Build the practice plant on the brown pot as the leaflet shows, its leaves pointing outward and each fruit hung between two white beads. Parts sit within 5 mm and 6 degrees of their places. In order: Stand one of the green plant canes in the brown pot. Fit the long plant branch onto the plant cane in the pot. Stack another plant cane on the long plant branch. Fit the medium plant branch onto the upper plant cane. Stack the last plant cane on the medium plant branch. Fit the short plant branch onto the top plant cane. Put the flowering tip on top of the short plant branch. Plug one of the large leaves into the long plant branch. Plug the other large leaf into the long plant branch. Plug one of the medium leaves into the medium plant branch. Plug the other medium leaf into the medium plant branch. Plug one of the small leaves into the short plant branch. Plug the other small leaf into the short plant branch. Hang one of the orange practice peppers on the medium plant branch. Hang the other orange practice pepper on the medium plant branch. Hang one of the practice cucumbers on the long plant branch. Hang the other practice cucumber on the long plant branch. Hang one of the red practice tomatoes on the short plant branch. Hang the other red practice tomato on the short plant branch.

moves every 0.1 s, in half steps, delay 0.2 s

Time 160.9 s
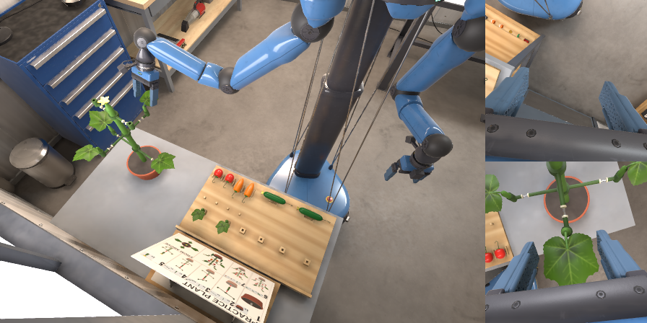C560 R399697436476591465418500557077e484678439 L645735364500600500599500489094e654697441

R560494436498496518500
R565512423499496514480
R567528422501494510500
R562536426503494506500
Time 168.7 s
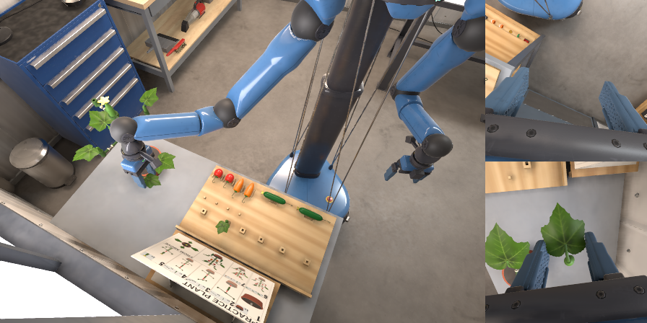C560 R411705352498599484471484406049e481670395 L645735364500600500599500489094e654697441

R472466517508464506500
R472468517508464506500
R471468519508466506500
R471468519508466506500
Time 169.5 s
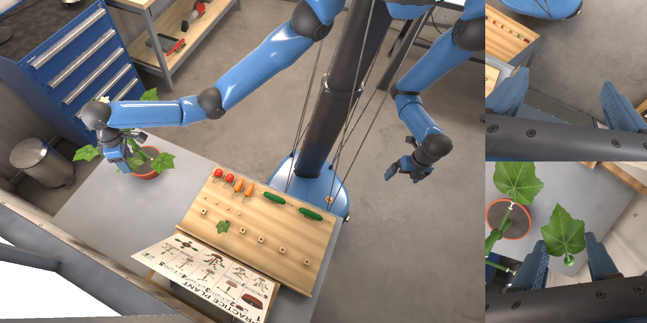C560 R398690360496600494527495404049e471656393 L645735364500600500599500489094e654697441

R471470522510464505500
R472470523508464503500
R474472522508466503500
R474472522510466505500
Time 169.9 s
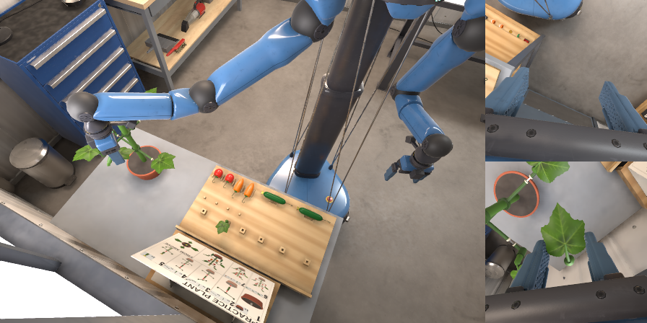C560 R392684365494600500553503415049e466648393 L645735364500600500599500489094e654697441

R474472525511464503500
R472472526510464502500
R472472526510464502500
R474474527511464503500
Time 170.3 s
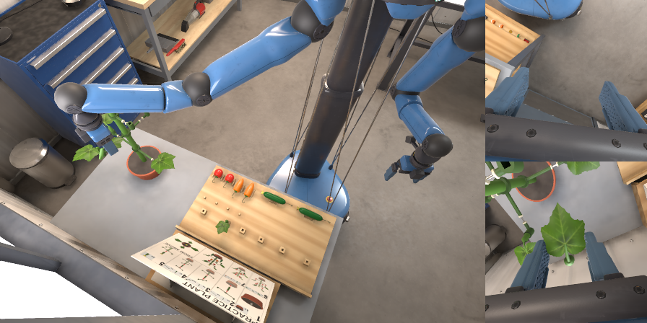C560 R386678370492600505573510433049e463641394 L645735364500600500599500489094e654697441

R475474526511466503500
R475474529511466500500
R475474529511464500500
R473476530513464502500
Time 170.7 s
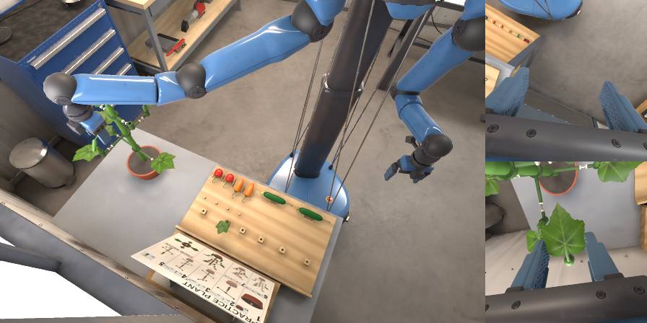C560 R380672376488599511588515456049e460634395 L645735364500600500599500489094e654697441

R475478532513466502500
R475478532511466500500
R476480533511466500500
R475480534513466502500
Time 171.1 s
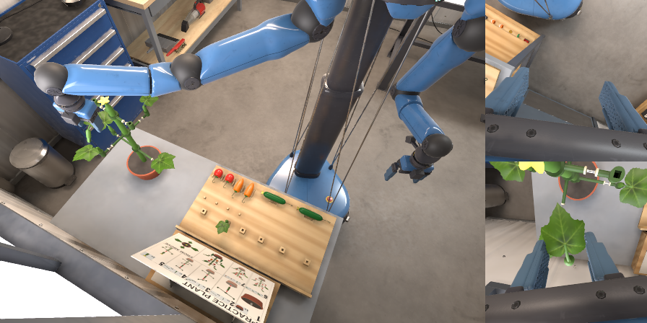C560 R374668383484597516597519483049e458628397 L645735364500600500599500489094e654697441

R476482536514466501500
R476482536514464501500
R477484537514466501500
R477488540514466501500
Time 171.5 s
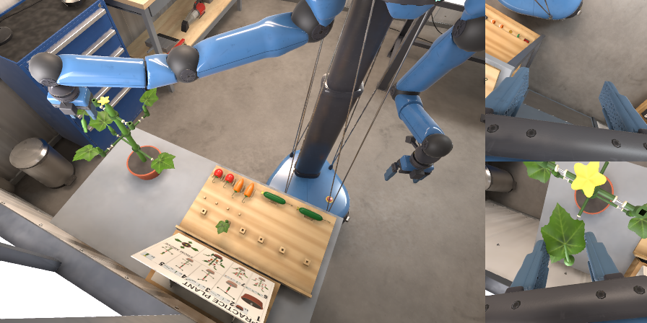C560 R369663391479595521597519512049e457624400 L645735364500600500599500489094e654697441

R477490543514466501500
R479492545515466502500
R480494546515466502500
R480498546517466501500
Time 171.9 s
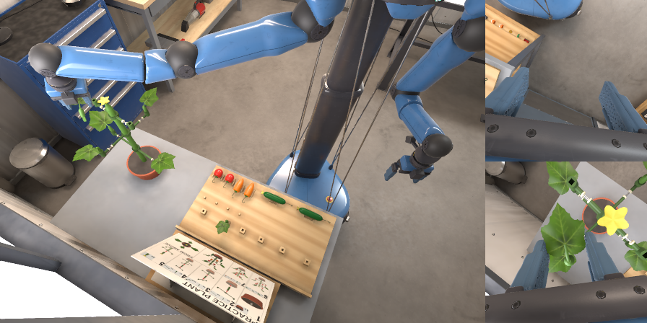C560 R364661400472593525591517538049e456625403 L645735364500600500599500489094e654697441

R481500547517468501500
R483506552517468501500
R483508552515468502500
R483512552515468502500
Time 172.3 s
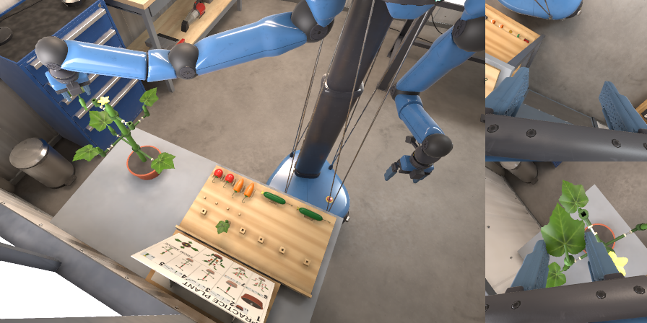C560 R360661411465589529578511562049e456630408 L645735364500600500599500489094e654697441

R483514552517470501500
R484514545517474501500
R486512535513480502500
R492512518506488500500
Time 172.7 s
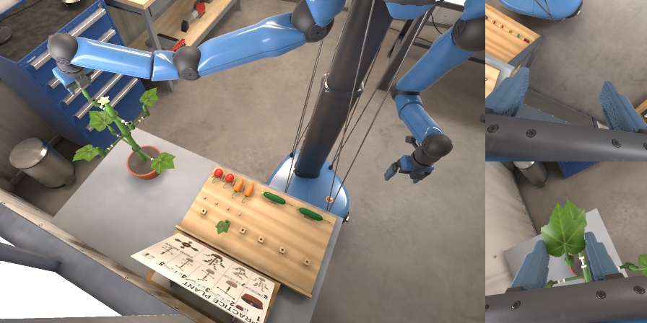C560 R356665422458585531562502579049e457637413 L645735364500600500599500489094e654697441

R500512506
R501510499
hold
R500498500
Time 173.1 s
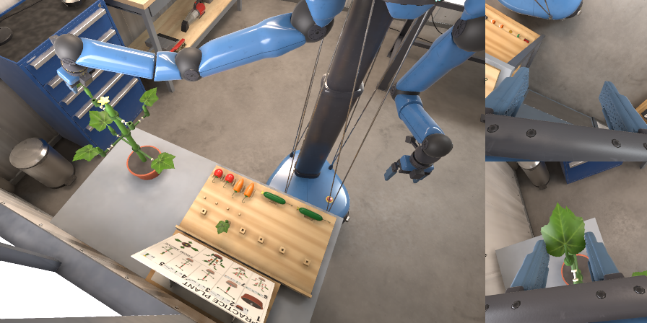C560 R355667424456585530557500582049e457639415 L645735364500600500599500489094e654697441

hold
hold
hold
R501506501
R501512501501502499500
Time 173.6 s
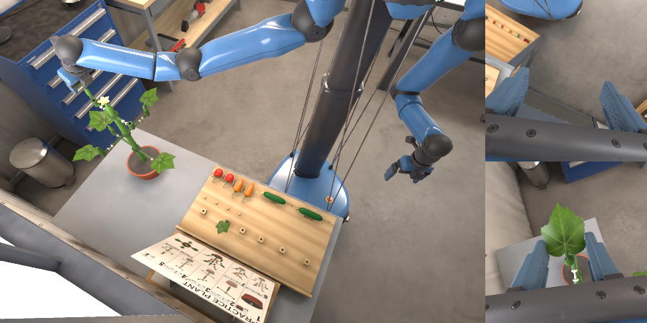C560 R355667424456585530557500582049e457638415 L645735364500600500599500489094e654697441

R500512503
R500508500
R500510500
R500512500
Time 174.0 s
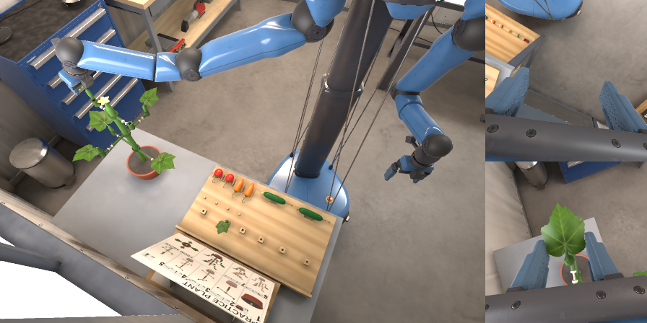C560 R355669424457585531558499581049e457639415 L645735364500600500599500489094e654697441

R500518500
R501524499500498500500
R499518499
R499508499
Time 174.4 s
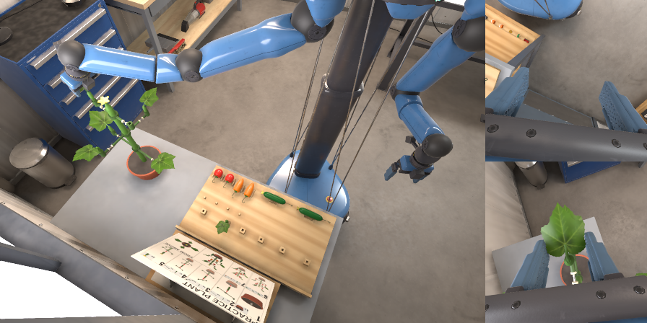C560 R355673424457585531558499581049e458640415 L645735364500600500599500489094e654697441

R500502500
hold
R501500501
hold
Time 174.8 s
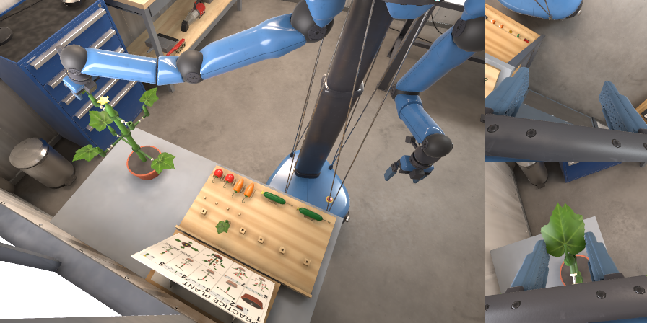C560 R355675424457585531557499582049e458641415 L645735364500600500599500489094e654697441

hold
hold
R500500500500500500511
hold
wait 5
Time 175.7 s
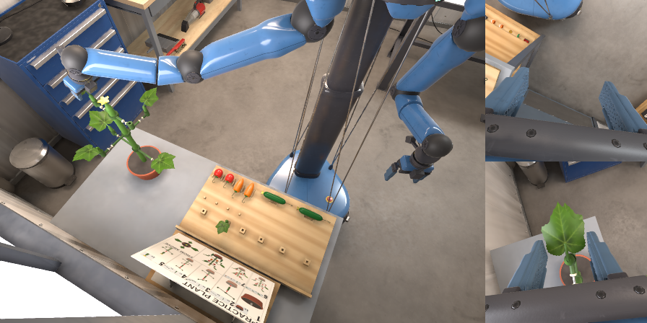C560 R355675424457585531557499582060e458641415 L645735364500600500599500489094e654697441

hold
R506490497
R510482493
R516470488
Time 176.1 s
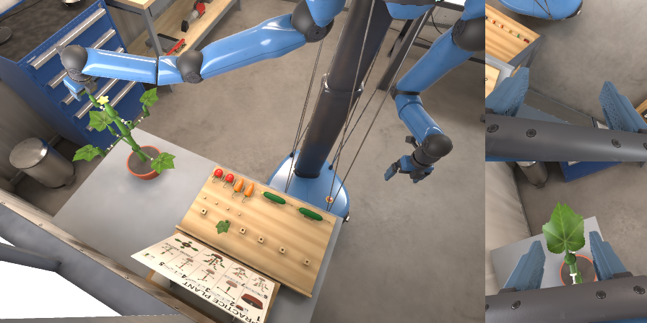C560 R355674424457585531557499582060e458641415 L645735364500600500599500489094e654697441

R523460484
R544450470
R564446457
R574460445499502501500
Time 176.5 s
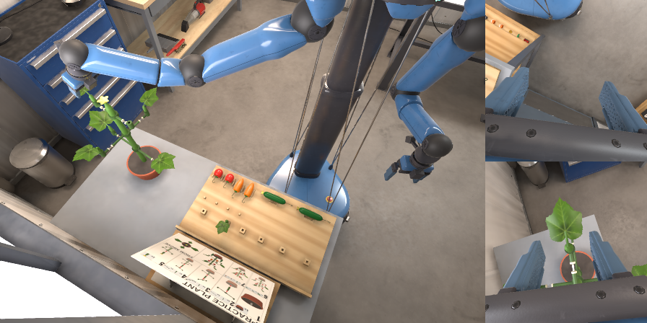C560 R361666420457585531557499582060e460646412 L645735364500600500599500489094e654697441

R577482436500508506497
R577508433500516511500
R577528436497522514500
R574544442491526517500
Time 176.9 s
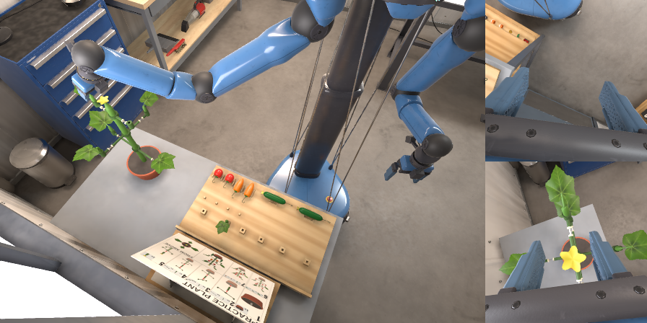C560 R378661407454582533562504579057e468658404 L645735364500600500599500489094e654697441

R573552446488528517500
R571558450487528515500
R571562450484526515500
R568564450481526512500
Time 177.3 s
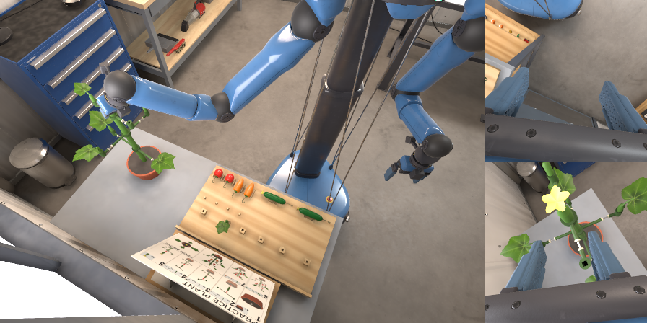C560 R394672394450579536575518564057e482673398 L645735364500600500599500489094e654697441

R568566450481526509500
R567568449480526508500
R566570450479524506500
R566570450479524503500
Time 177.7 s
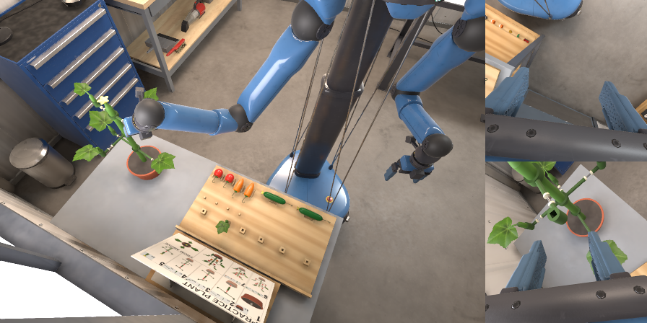C560 R409686383450580534583533544057e496683397 L645735364500600500599500489094e654697441

R564570449477524502500
R564572449477524499500
R563572450479522498500
R563572447477522496500
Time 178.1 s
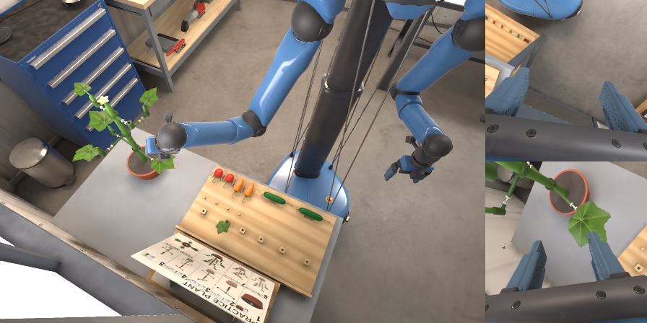C560 R423702372454584529589541522057e507690397 L645735364500600500599500489094e654697441

R563574447478524494500
R561574448479524492500
R561572448481522491500
R561572448481522491500
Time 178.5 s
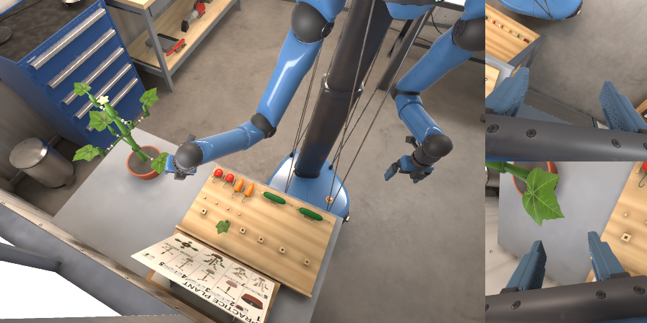C560 R437719360462590522592539499057e515693398 L645735364500600500599500489094e654697441

R561574448481522488500
R564574449482522487500
R564574449484522485500
R564574449485520481500
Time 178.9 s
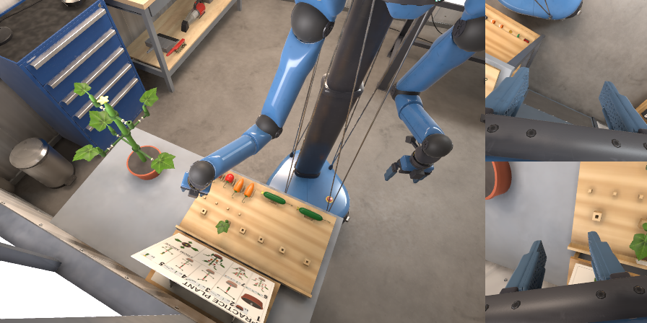C560 R451735349473595515593530479057e519694398 L645735364500600500599500489094e654697441

R564572449487520480500
R564570451487518480500
R561568454488516478500
R555556462489512480500
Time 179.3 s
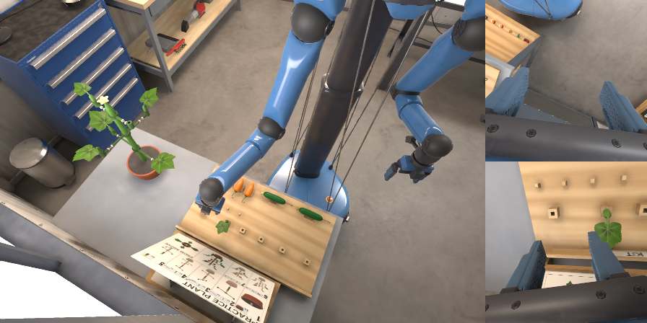C560 R465752337489599508592514462057e521694396 L645735364500600500599500489094e654697441

R544542470492508483500
R523524484495504488500
hold
hold
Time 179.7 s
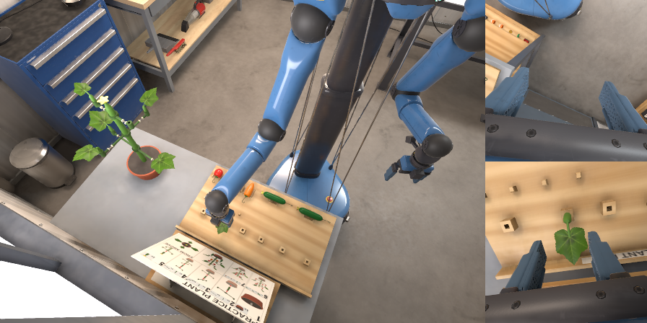C560 R475761331502600504589500455057e520693393 L645735364500600500599500489094e654697441

hold
R500516500
R499532501499500501500
R500540503
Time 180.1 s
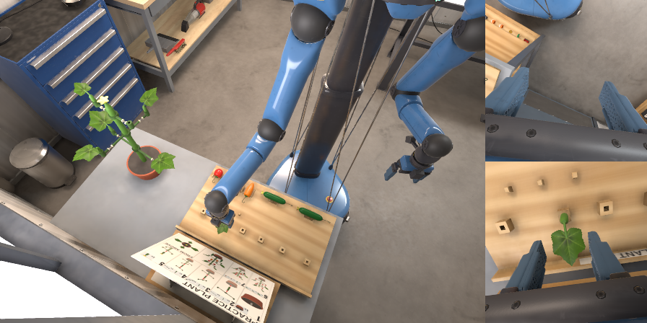C560 R474763331502600503589500455057e520693393 L645735364500600500599500489094e654697441

R500540503
R501532501
R501520501
R500508500
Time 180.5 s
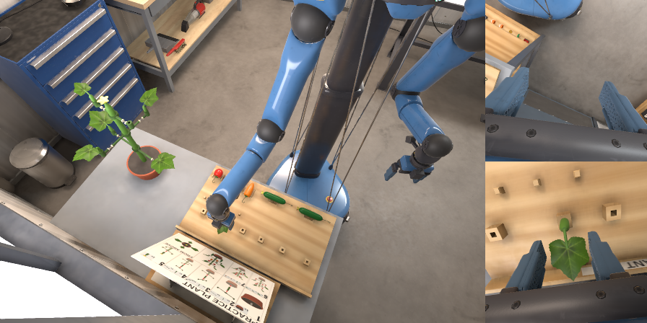C560 R474771331502600503589500455057e520692392 L645735364500600500599500489094e654697441

R500502500
hold
R500500500500500500460
R500498500500500500460
R500498500500500500460
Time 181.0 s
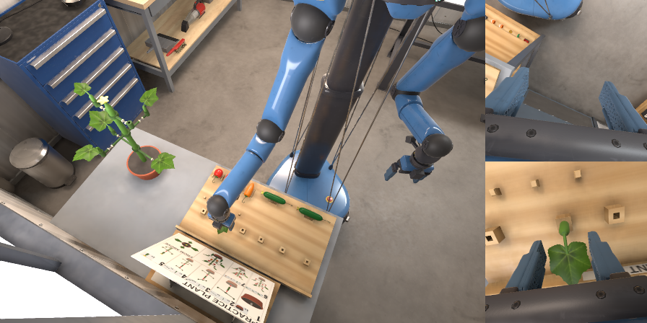C560 R475772331502600503589500455057e519692392 L645735364500600500599500489094e654697441

R500500500500500500460
R500500500500500500490
R500500500500500500490
R500500500500500500490
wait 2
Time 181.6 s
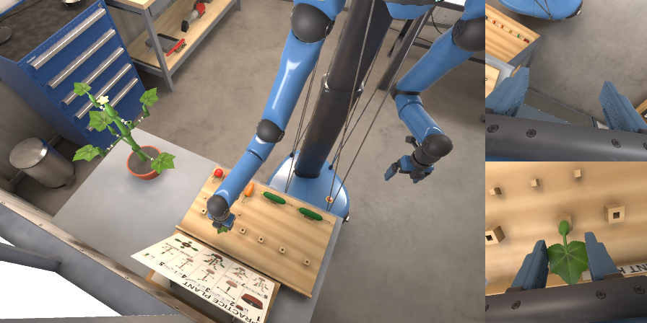C560 R474772331502600503589500455049e519692392 L645735364500600500599500489094e654697441

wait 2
R500490500
R500478500
R500466500
R501456501500498500500
R506448503500486500500
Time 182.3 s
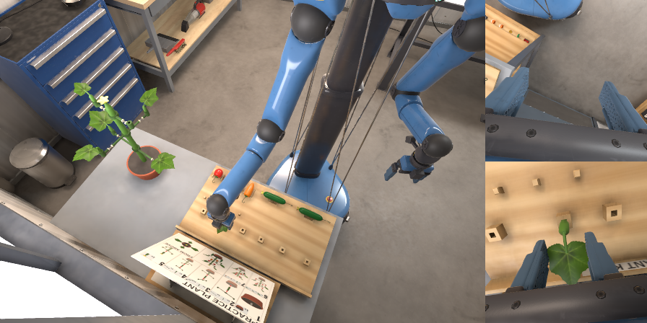C560 R474768331501600502589500455049e520693393 L645735364500600500599500489094e654697441

R507446502500472500500
R511446500501466499500
R515448502501464499500
R521450502499464499500
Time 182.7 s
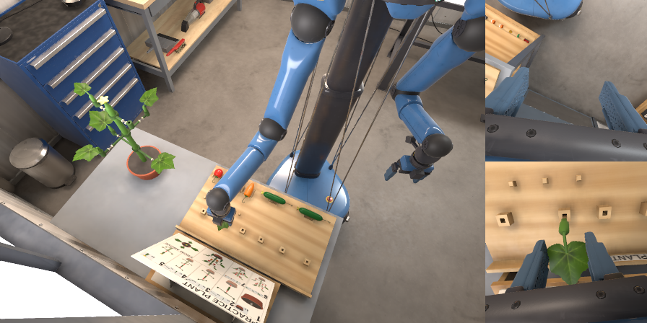C560 R476756332501600503596500472049e522694395 L645735364500600500599500489094e654697441

R525452501499466499500
R530458500500466497500
R531464501500468497500
R531474501500474497500
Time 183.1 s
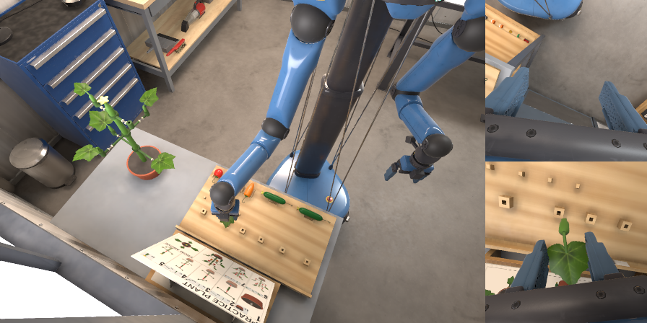C560 R481746332501600502600499498049e525695397 L645735364500600500599500489094e654697441

R527486500499480499500
R514494501500488500500
hold
hold
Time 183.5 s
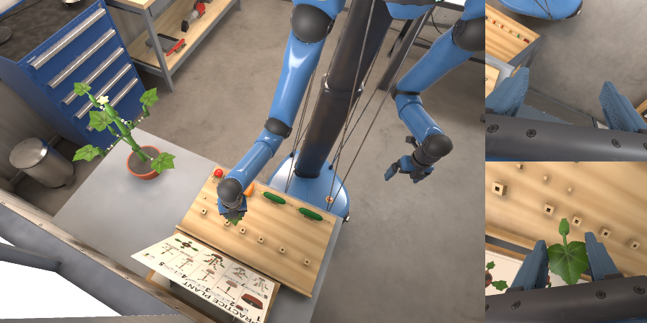C560 R487742332502600502599498514049e527696398 L645735364500600500599500489094e654697441

hold
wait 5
B499499497
B497497488
R500500500 B493495475
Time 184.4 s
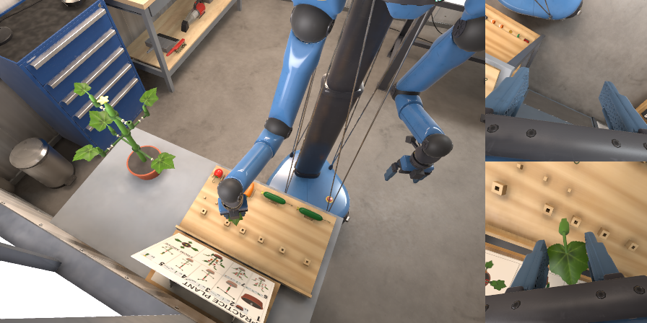C560 R486742332502600502599498514049e527696398 L645735364500600500599500489094e654697441

B490492462
B487490451
B484488442
B481486434
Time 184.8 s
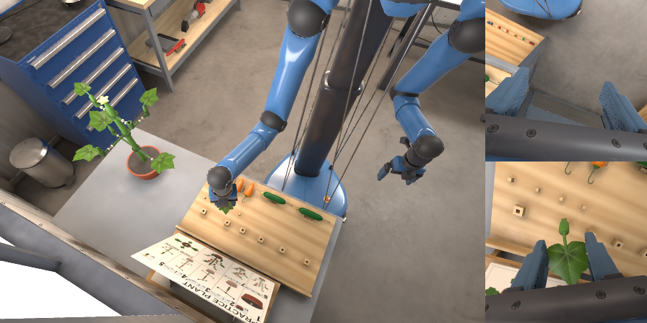C560 R473742349502600502600498503049e520696411 L634735364500600500598500478094e651697439

B480485429
B480485426
B480485426
B480486428
